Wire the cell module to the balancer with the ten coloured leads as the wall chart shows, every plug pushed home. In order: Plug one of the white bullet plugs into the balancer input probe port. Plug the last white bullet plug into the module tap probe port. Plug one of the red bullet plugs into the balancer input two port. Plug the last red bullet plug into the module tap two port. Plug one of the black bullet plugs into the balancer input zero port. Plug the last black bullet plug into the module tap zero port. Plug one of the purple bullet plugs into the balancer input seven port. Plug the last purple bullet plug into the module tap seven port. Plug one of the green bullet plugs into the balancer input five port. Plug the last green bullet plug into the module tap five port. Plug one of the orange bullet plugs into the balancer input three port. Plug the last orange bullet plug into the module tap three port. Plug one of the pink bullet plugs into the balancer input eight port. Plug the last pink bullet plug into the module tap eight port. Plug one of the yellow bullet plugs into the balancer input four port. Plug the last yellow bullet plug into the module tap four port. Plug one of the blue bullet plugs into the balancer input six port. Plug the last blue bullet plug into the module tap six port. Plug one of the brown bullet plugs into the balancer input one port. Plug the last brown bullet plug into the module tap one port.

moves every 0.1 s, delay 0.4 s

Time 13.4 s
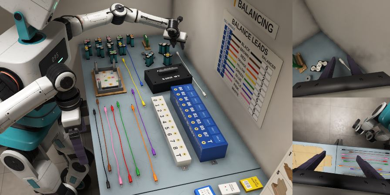C539 R451682412508600501483500598128e385638373 L554734661524579557592500461047e467659613

L500510500
hold
L500501500
L500500500500500500460
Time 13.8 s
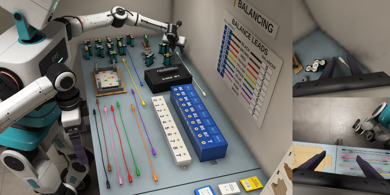C539 R451682412508600501483500598128e385638373 L554743662525579556591500459047e467664612

L500500500500500500460
L500500500500500500460
L500500500500500500465
hold
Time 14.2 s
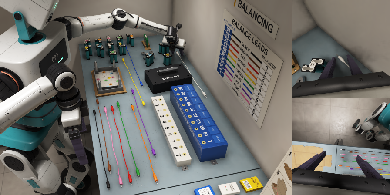C539 R451682412508600501483500598128e385638373 L554745662525579556591500459047e468665611

hold
L500499501
L500491501e499492502
L500482500e498487505
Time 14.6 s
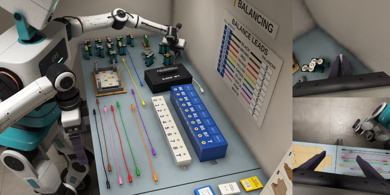C539 R451682412508600501483500598128e385638373 L554745661526579556591500459011e468665611

L500477499e497485506
L500479500e495489506
L499487500e497495505
L500496500e500499501
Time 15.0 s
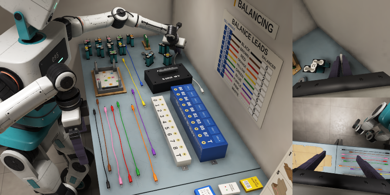C539 R451682412508600501483500598128e385638373 L554742662525579556591500459011e468664611

Le501498499
hold
hold
hold
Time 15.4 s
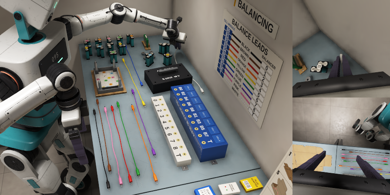C539 R451682412508600501483500598128e385638373 L554735662525579556591500459011e466659614

L496492500
L491481499499500500500
L487468497497500499500
L486458492496500499500
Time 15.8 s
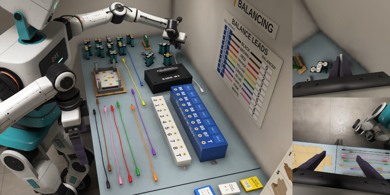C539 R451682412508600501483500598128e385638373 L554735662525579556591500459011e466659614

L491454483492497498500
L497454475488492497500
L502457469484488495500
L506459465482484492500
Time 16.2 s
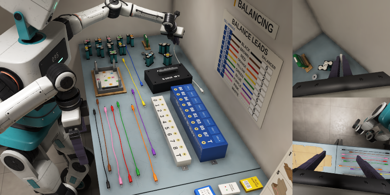C539 R451682412508600501483500598128e385638373 L550725661526580554591498459011e460654620

L506460465481481489500
L507461464480479488500e500485496
L507461464480478487500
L508461464481476486500
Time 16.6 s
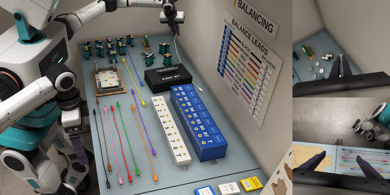C539 R451682412508600501483500598128e385638373 L549705649526588540595484473011e456648623

L508461463482474488500
L507460462483473490500
L507458461483472492500
L508458461484472493500
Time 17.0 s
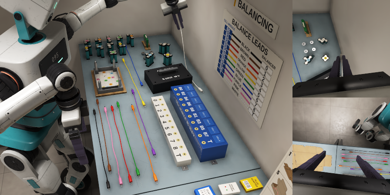C539 R451682412508600501483500598128e385638373 L552687633533592523592463513011e456642622

L508458460485473493500e511478479
L507458460485474494500e510476476
L506458460486477494500e510478475
L505459459487480494500e508480475
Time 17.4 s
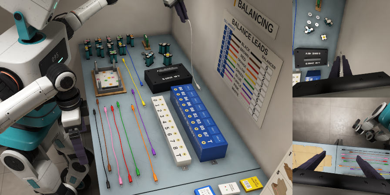C539 R451682412508600501483500598128e385638373 L555668616539591513571461559011e458636618

L502462459488483495500e505481477
L497465459489485496500
L492470460490488496500
L487473461490490497500
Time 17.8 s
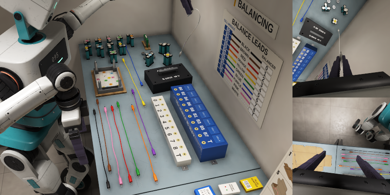C539 R451682412508600501483500598128e385638373 L557650598543590509540472587011e463626607

L482477462491493498500
L477481462492496499500
L472485463493498499500e491492504
L468489464494499500500e490493506
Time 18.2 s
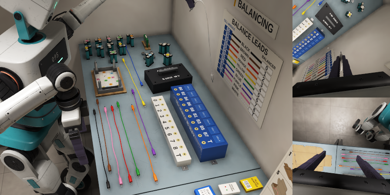C539 R451682412508600501483500598128e385638373 L555635579548588504519486597011e465619598

L463493465494501501500e492496508
L458497465495502502500
L454501466495503502500
L450503466495503502500
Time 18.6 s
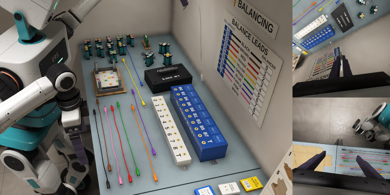C539 R451682412508600501483500598128e385638373 L543627563549587497512497599011e462615598

L448505466495503503500e492498508
L448506466495503503500e492496506
L450508467495503503500
L453511468496503503500
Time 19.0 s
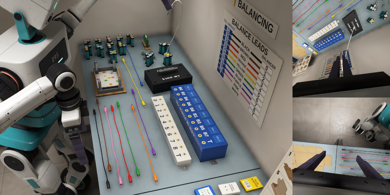C539 R451682412508600501483500598128e385638373 L524626547548587489515504599011e458614602

L457516469496503503500
L460520469496503503500
L465524470496502503500e500497497
L469527472497502504500e501497495
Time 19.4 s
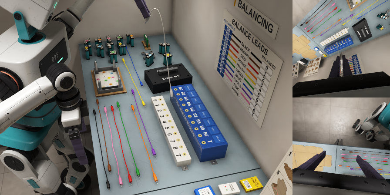C539 R451682412508600501483500598128e385638373 L501629533545587481518511598011e455613605

L472531473497502504500
L475534473498502504500
L481539475498501504500
L487545477499501505500
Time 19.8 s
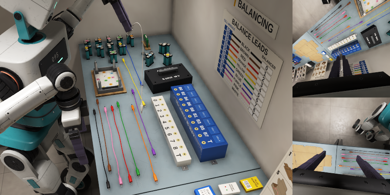C539 R451682412508600501483500598128e385638373 L484638520542588476520517596011e455612604

L494551479499501505500e515508488
L500555479500501505500e516509486
L505554479500500505500
L509551478500500504500
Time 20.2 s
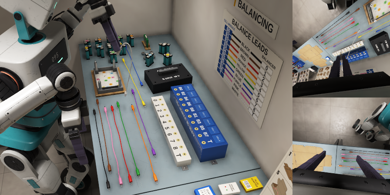C539 R451682412508600501483500598128e385638373 L474655509536589473521520596011e458612600

L515546476500500504500
L521540473501500504500
L531532470
L540525467501499499500e514511465
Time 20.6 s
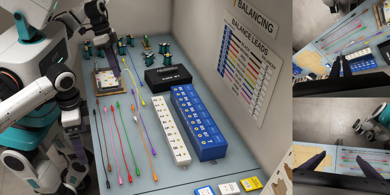C539 R451682412508600501483500598128e385638373 L474679499529592473520521596011e466616593

L546520465502499494500e510507460
L549516464502499489500e507507458
L550514464501498483500e504506457
L551514464501498479500e501506455
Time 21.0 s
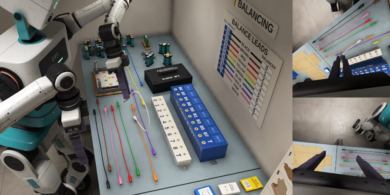C539 R451682412508600501483500598128e385638373 L485695487524594475518521596011e475624580

L551514464501498476500e498508452
L550515464500498475500e496513452
L547517468500498478500
L542520474500498481500
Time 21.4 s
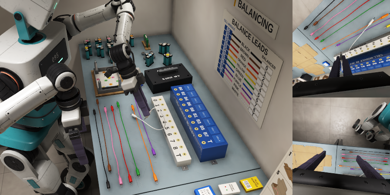C539 R451682412508600501483500598128e385638373 L506704470541589479519514597011e478628561

L536524481499498486500
L530527487499499490500
L523528495e501532490
L516526500e502527497
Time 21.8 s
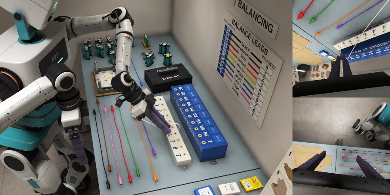C539 R451682412508600501483500598128e385638373 L526712455568571481520507598011e477634540

L511518502500500499500e501517499
L506510501e500509498
Le500504499
Re498498500
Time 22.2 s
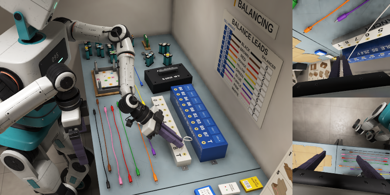C539 R451682412508600501483500598128e385638373 L537725450576563482519505598011e476649530

hold
hold
L500501500
hold
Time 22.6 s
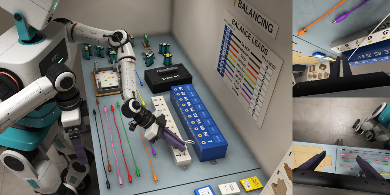C539 R451682412508600501483500598128e385638373 L539729451576562482519505598011e476654529

hold
hold
L500502500
L501504500
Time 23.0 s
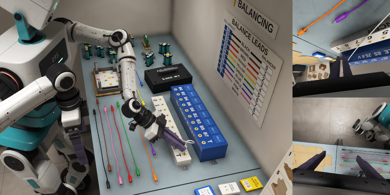C539 R451682412508600501483500598128e385638373 L539729451576562482519505598011e476654529

L501506500
L500507500
L500507500
L500506500
hold
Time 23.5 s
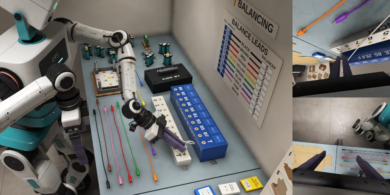C539 R451682412508600501483500598128e385638373 L540730451576562482519505598011e476654529

hold
hold
L499508500
L499514500e500513500
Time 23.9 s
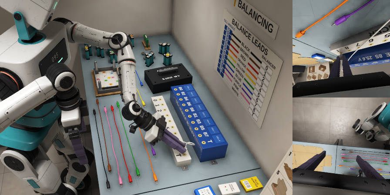C539 R451682412508600501483500598128e385638373 L540732451577561482519505598011e476656529

L498519500e501521502
L498524500e500520502
L498519500e499510499
L498516500e499503500
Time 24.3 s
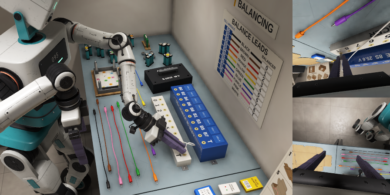C539 R451682412508600501483500598128e385638373 L540732451577561482519505598011e476657529

L499508500e501500501
L499501500
L500499500
hold
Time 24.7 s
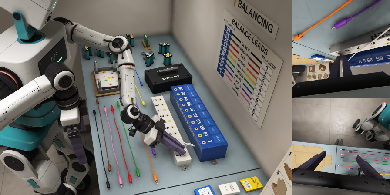C539 R450682412509600501483500598128e385637373 L540734451579558482519505598011e476661529

hold
hold
hold
hold
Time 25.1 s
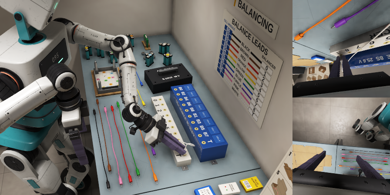C539 R451682412508600501483500598128e385638373 L540734451576562482519505598011e476660530

L500499500500500500514
hold
hold
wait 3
L497498500
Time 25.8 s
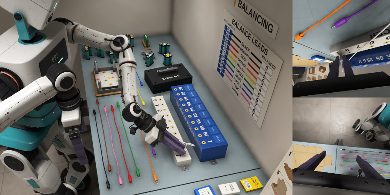C539 R451682412508600501483500598128e385637373 L540734451576562482519505598025e476660530

L492494502
L486486503
L480476505
L476468508500500503500e504471513
L474465512501500509500
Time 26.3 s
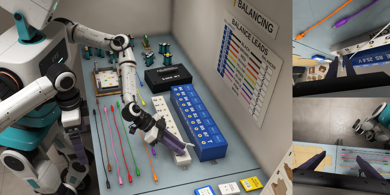C539 R451682412508600501483500598128e385637373 L539733451576562482519505598025e476660530

L472464520503500518505
L469465528505501527500
L467466533507503533509
L465468534508503536500
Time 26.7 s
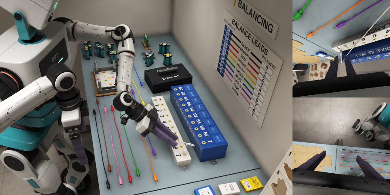C539 R451682412508600501483500598128e385637373 L529721454574564482519506598025e478651535

L464478533508503536500
R500500499 L463494533508504536500e502504508
L464512534509504536500
L466530533510504535500
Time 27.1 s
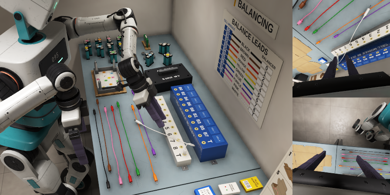C539 R451682412508600501483500598128e385637373 L516706467542590487520505598034e480639549

L467541532510504534503
L467544532510504533500
L471543527509504528500
L479540520507503520500
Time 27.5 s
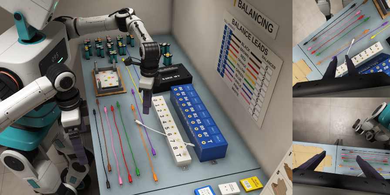C539 R451682412508600501483500598128e385638373 L501706482490599499523503597034e481640553

L487533513505502512500
L494523506502501505500
L499513501
L501505500500500500500
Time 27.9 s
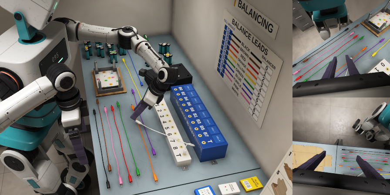C539 R451682412508600501483500598128e385637373 L488725495447584515528501596037e482659548

hold
L500500500
hold
hold
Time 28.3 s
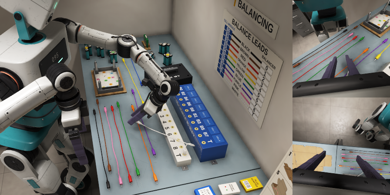C539 R451682412508600501483500598128e385637373 L485734497441579518529500596037e481667545

L500498500500500500508
L500495500500500500531e501493500
L500492500
L500489500500500500540
L500488500500500500540
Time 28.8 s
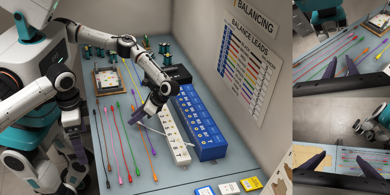C539 R451682412508600501483500598128e385637373 L485734497441579518530500596037e481668545

L500488500500500500530
L500491500
L500494500
hold
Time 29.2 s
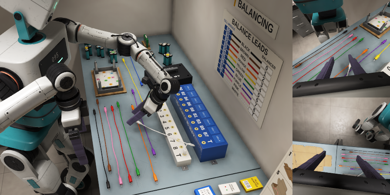C539 R451682412508600501483500598128e385637373 L485731497441579518530500596071e481665545

hold
hold
hold
hold
